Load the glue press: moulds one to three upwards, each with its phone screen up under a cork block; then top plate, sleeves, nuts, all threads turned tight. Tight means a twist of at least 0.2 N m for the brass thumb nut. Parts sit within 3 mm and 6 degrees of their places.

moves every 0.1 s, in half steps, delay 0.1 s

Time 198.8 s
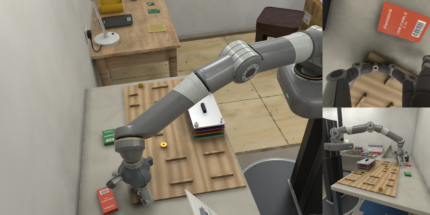C540 R464739417499600502443498582012t500479657i530621660m500515659r470621660e547634456

Ri500492506r500492506
Ri500492506r500492506
Ri500492505m500494498r500492505
R500500500i500492505r500492505
R500492498i500492505r500492505
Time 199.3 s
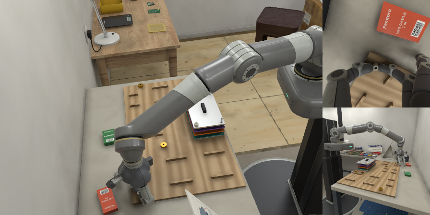C540 R464739418499600502443497582011t500480658i530609669m500515660r470614665e548634456

R502480500i500492505r500492505
R506466507498500500500i500492504r500492505
R511456520r500492505
R522452538r500492504
R535454555i500496501r500492504
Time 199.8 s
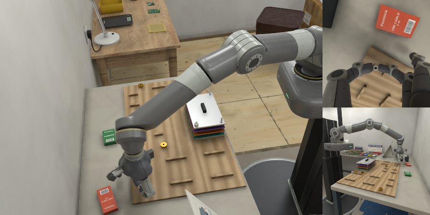C540 R466731420498600501443498582011t500480658i530598675m500515660r470602673e549626457

R547456571
R554458581e532404546
R555464587e533412549
R556468589
R556472589
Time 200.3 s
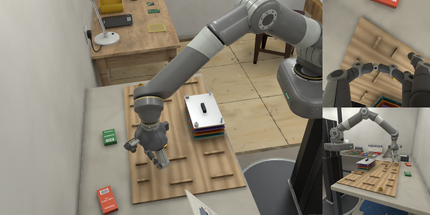C540 R479720441498600501443498582011t500480658i530594676m500515660r470596676e558600467

R556474591
R558476591499500496500
R558478592
R558482591
R558482591
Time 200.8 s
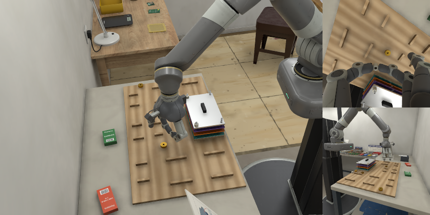C540 R495713466499600500443499582011t500480658i530594676m500515660r470596676e569582481

R556482591
R557484593
R558486592
R558488591
R558490591
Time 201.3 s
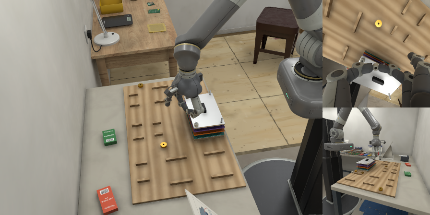C540 R512708492499600500443499582011t500480658i530594676m500515660r470596676e581571494

R558492591
R558494592
R556496589500500498500
R551498580
R545502571
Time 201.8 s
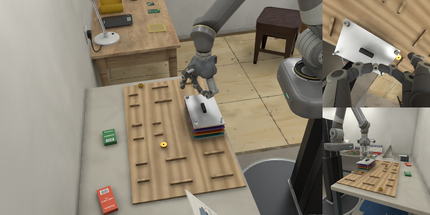C540 R528707517499600499443500582011t500480658i530594676m500515660r470596676e592564504

R535506557
R525510541
R517516525
R510516514
R503514505
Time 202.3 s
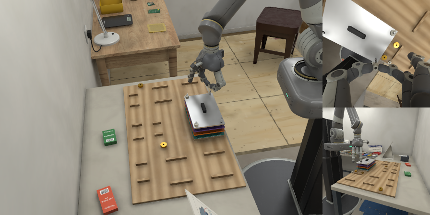C540 R536709529500600500443500582011t500480658i530594676m500515660r470596676e595563509

R500510502
R500506500
hold
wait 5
R500502500
R500506498
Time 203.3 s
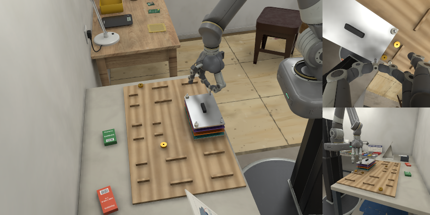C540 R536711529500600500443500582011t500480658i530594676m500515660r470596676e593564509

R500508498
R500508498500500498500
R500508500
R500508500
R500510500
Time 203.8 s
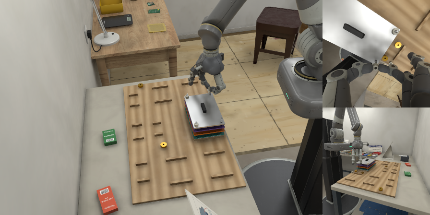C540 R536713529501600500443501582011t500480658i530594676m500515660r470596676e591565509

R500510500
R500510500
R500510500
R500510500
R500510500
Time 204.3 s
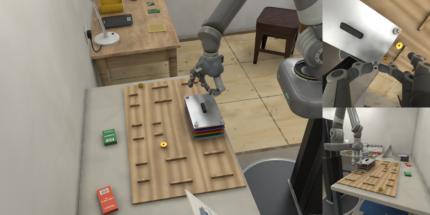C540 R536716529501600500443501582011t500480658i530594676m500515660r470596676e588566509

R500510500
R500510500
R500508500
R500506500
hold
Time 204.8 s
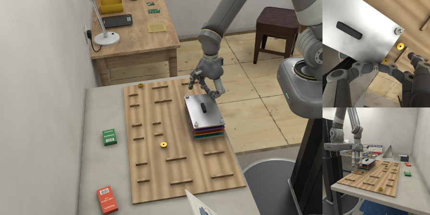C540 R536719529501600500443501582011t500480658i530594676m500515660r470596676e586567509

hold
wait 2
Rt500502499m500497498
Rt500501500m500499500
Rt500498500m500501500
Rt500497500m500503500
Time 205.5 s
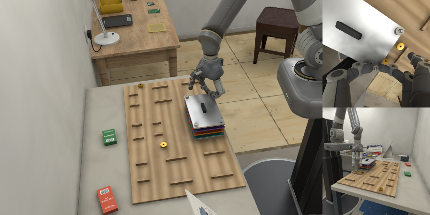C540 R536719529501600500443501582012t500480658i530594676m500515661r470596676e585567509

Rt500496500m500504500
Rt500494500i500509496m500507500r500508496
Rt500497500i500519490r500517491
Ri500518490r500517490
Ri500516490m500501499r500516489
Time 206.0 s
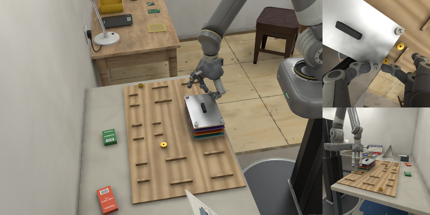C540 R536719529501600500443501582025t500475658i530607670m500522661r470607670e586567509

Ri500513491r500513490
Ri500510492r500510492
Ri500506495r500506495
Ri500503497
hold
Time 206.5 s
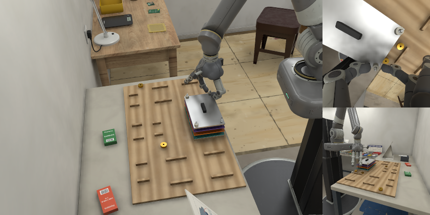C540 R536719529501600500443501582025t500474658i530624658m500523660r470624658e586567509

Ri500501499r500501499
R500496500
R500486500
R500472500
R502458500
R502454500
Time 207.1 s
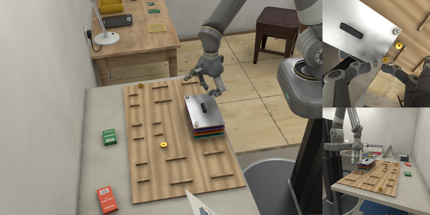C540 R536715529500600500443501582025t500474658i530625657m500523660r470624657e588566509

R500456500
R498468500
R498484500
R500498500
R500506500
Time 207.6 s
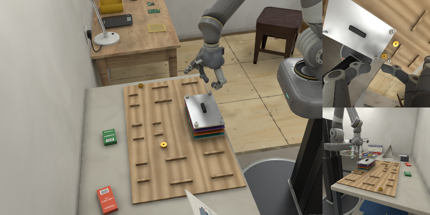C540 R536706529500600500443500582025t500474658i530625657m500523660r470625657e597563509

R500508500
hold
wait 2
Rt500498503m500503503
Rt500484514m500517513
Rt500463520m500541520
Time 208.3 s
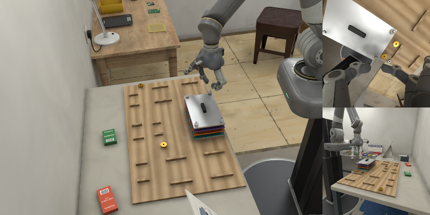C540 R536708529501600500443501582026t500474658i530625657m500523660r470625657e596563509

Rt500447516m500552515
Rt500449505m500544505
Rm500529498
Rt500482496
hold
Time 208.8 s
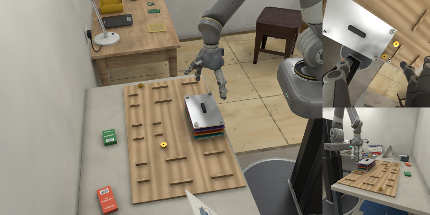C540 R536708529501600500443501582146t500414678i530625657m500584680r470625657e596563509

hold
R499500504t500507500m500492500
R500502508t500512500m500489500
R500504516500502500500t500511500m500489500
R500506523500504500500t500509499m500490499
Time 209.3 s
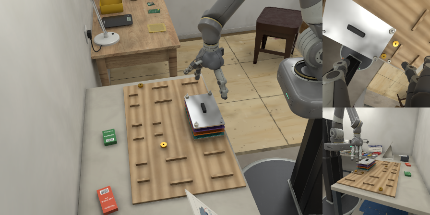C540 R536708530501600500443501582144t500415677i530625657m500582679r470625657e596563509

R499510529t500507499m500490499
R498512533500504502500t500507500m500489500
R498514540500506502500t500507500m500488500
R499518544500506500500t500507500m500488500
R499520546500504500500t500508500m500488500
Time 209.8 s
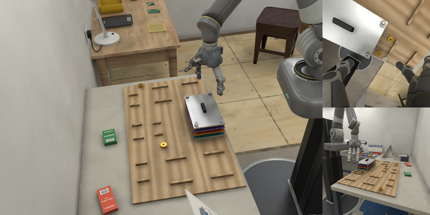C540 R535711538500600500446500584115t500426676i530625657m500565678r470625657e592565512

R498520542502504500500t500508500m500488500
R499520535502504500500t500508500m500488500
R499522527500504502500t500509500m500488500
R499524519500504502500t500510500m500488500
R501524510t500510500m500488500
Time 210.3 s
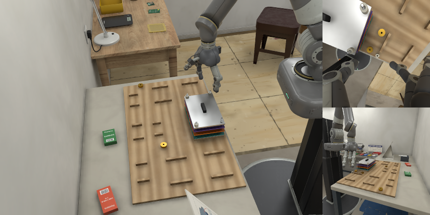C540 R535716549500600500450500586086t500437676i530625657m500547678r470625657e584568516

R500524502t500510500m500488500
R500524500t500509500m500488500
R500520500t500511500m500488500
R500516500t500512500m500495500
R502512500t500512500m500495500
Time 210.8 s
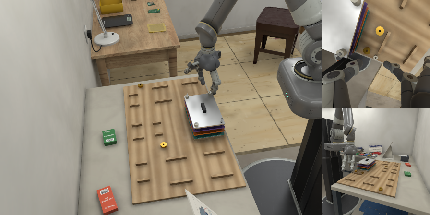C540 R535723550500600500450500587054t500451676i530625657m500529678r470625657e579571518

R502510500t500512500m500496500
R500508500t500513500
R500506500t500513500
Rt500503499i500499501m500496499r500499501
Rt500504498i500494505m500492497r500494505
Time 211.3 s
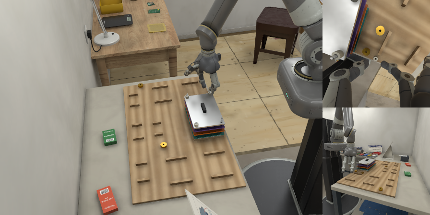C540 R535726550500600500450500587031t500469676i530625657m500523678r470625657e577573519

Rt500502499i500499500m500499499r500501500
Rt500506499i500499501m500497499r500499501
Rt500507499i500493505m500495499r500493506
Ri500492506m500495499r500492506
Rt500500501i500504497m500506502r500503497
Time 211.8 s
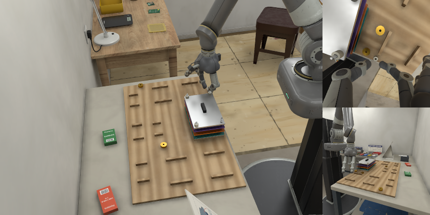C540 R535726550500600500450500587019t500475675i530621660m500517676r470621660e577573519

Ri500508494
Rm500507502
hold
hold
hold
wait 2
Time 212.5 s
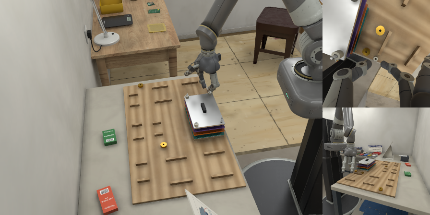C540 R535726550500600500450500587024t500475676i530625657m500522678r470624657e577573519

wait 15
R500510500
R500520498
R498524499
R498524500
R500522500
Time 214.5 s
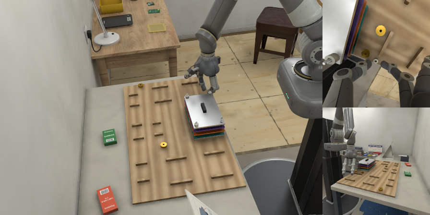C540 R535730550500600500450500587024t500475676i530625657m500522678r470624657e575575520

R500516500
R502512500
R500508500t500504500m500496500
R500506500t500505500m500495500
R500504500m500495500
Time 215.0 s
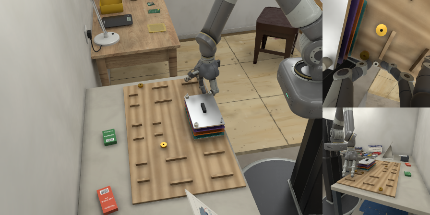C540 R535734550500600500450500587021t500476676i530625657m500521678r470624657e571577522

Rt500505500m500495500
Rt500505500m500495500
Rt500505500m500495500
Rt500502500m500498500
R499506504t500503499i500499501m500496498r500499501
Rt500506497i500496503m500491496r500495504
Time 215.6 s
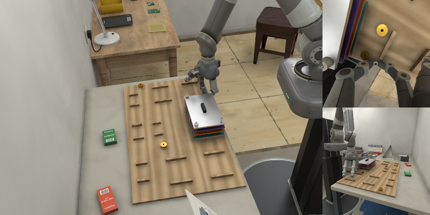C540 R535734549500600499450501587012t500480676i530625657m500515679r470624657e572577522

Rt500508497i500491507m500490496r500493506
Rr500492506
Ri500492506r500492506
Ri500492506r500492506
R500502502i500492505r500492505
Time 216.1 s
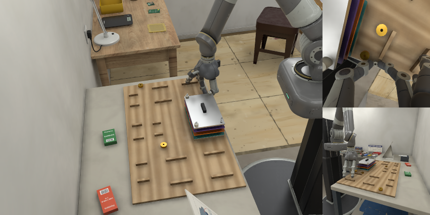C540 R535734550500600499450501587010t500480676i530616664m500513678r470615664e571577523

R500494502i500492505r500492505
R500482500i500492505r500492505
R500464498i500492505r500492505
R501450498i500492505r500492504
R501436489500502500500i500494503r500492504
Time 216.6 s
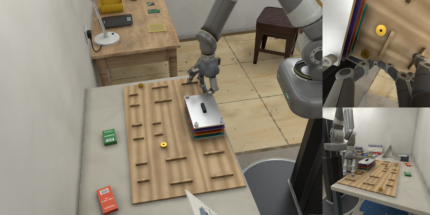C540 R535730550500600500450500587010t500480676i530603672m500514678r470603672e575575521

R502426477500506500500
R505424455500512498500
R509430438500518498500i500498500r500498501
R508440424500520498500
R509452415500522498500
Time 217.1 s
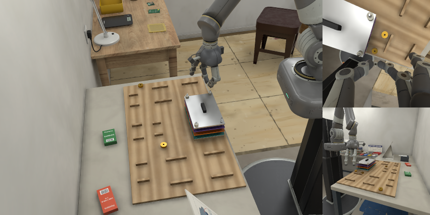C540 R536710540499600500458500591010t500480676i530596676m500514678r470595676e592565511

R510462411500524498500
R511470406500526500500
R513480404500526500500
R513486404498526499500
R511492406498526499500
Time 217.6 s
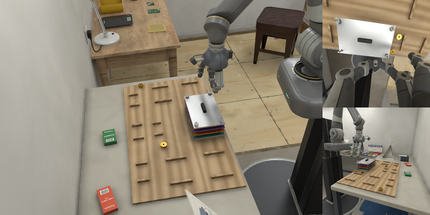C540 R539700515499600501481499598010t500480676i530595676m500514678r470595676e607560505

R510498409498526499500
R510506417498522500500
R509512428500520500500
R507516445500516500500
R504520460498510500500
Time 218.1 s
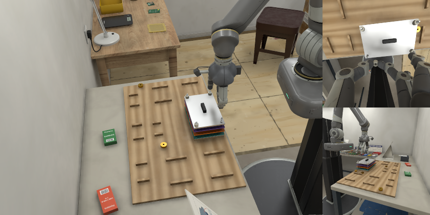C540 R542700491500600501503499600010t500480676i530595676m500514678r470595676e609560501

R504522476498506500500
R502520491
R500514498
R500510500
R500506500
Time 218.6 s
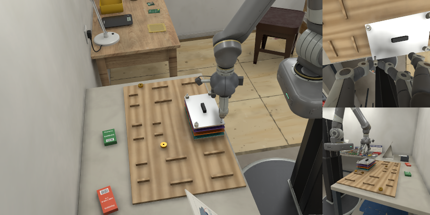C540 R542706485500600501509499600010t500480676i530595676m500514678r470595676e605561498

hold
hold
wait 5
R500504498
R500508498500502498500
R500508498
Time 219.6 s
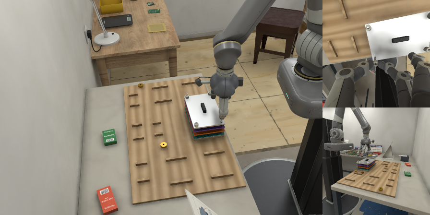C540 R542707485500600500509500600010t500480676i530595676m500514678r470595676e604561497

R500508498
R500510500
R500510500
R500510500
R500510500
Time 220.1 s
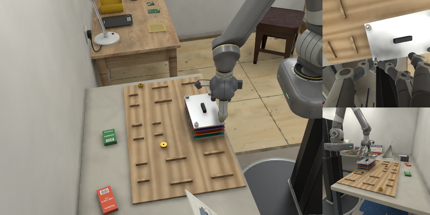C540 R542709485501600500510500600010t500480676i530595676m500514678r470595676e601562496

R500510500
R500510500
R500510502
R500510502
R500510500
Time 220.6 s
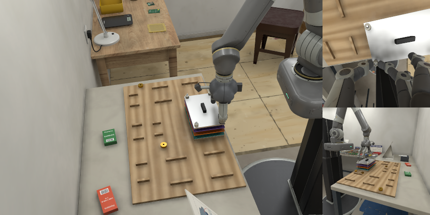C540 R542712485501600500510500600010t500480676i530595676m500514678r470595676e599563495

R500510500
R500508500
hold
hold
hold
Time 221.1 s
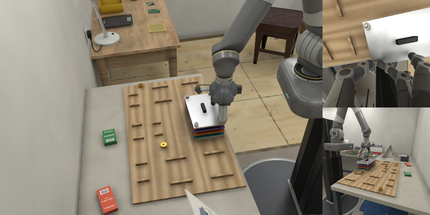C540 R542715485501600500510500600010t500480676i530595676m500514678r470595676e597564494

hold
Rt500504499m500495499
Rt500501500m500499500
Rt500498500m500501500
Rt500497500m500502500
Rt500496499m500504499
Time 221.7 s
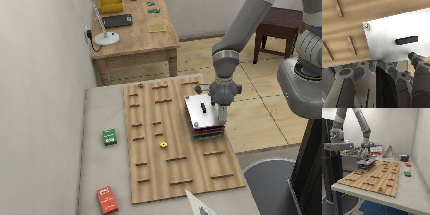C540 R542715485501600500510500600013t500479676i530595676m500515678r470595676e597564494

Rt500495500i500508496m500507500r500508496
Rt500497500i500516492r500517491
Ri500517491r500517490
Ri500519487m500502500r500516489
Ri500514489r500514489
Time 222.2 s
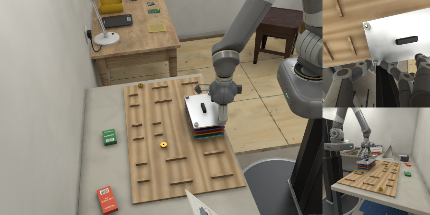C540 R542715485501600500510500600024t500475676i530611667m500522678r470611668e597564494

Ri500510492r500511492
Ri500505496r500507495
Rr500503498
Ri500501499
hold
R500494500r500501499
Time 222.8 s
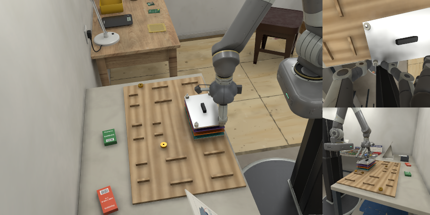C540 R542715485501600500510500600025t500475676i530624657m500523678r470624658e597564494

R500484500
R500472500
R500464502
R500466500
R502480500
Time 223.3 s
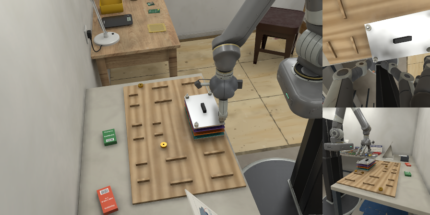C540 R542708485500600500510500600025t500475676i530624657m500523678r470623658e602562496

hold
R500506500
R500508500
hold
hold
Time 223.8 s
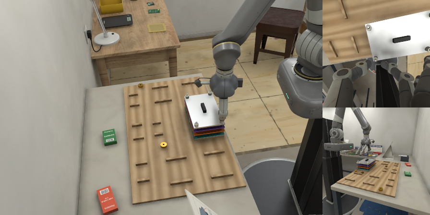C540 R542707485501600500510500600025t500475676i530624657m500523678r470623658e603561497

hold
Rt500496502m500504501
Rt500480506m500520505
Rt500456506m500543505
Rt500441499m500557499
Rm500548495
